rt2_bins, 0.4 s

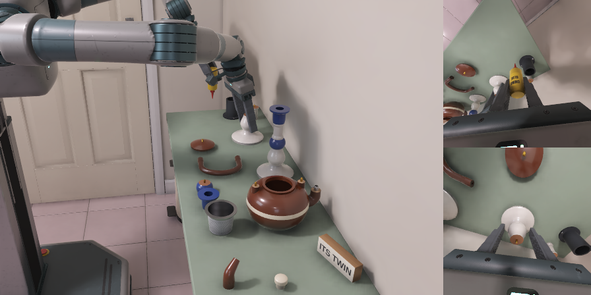R 720 -106 54, 25 6 -97, -22 98 0, 68. L 640 59 149, 44 -24 -87, 48 88 0, 33. Base. Camera 419 -1376 649, 15 87 -47, 99 -16 1

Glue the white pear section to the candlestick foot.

0 128 128 140 128 128 128 120 128 128 128 128 128 128 199 128 128 128
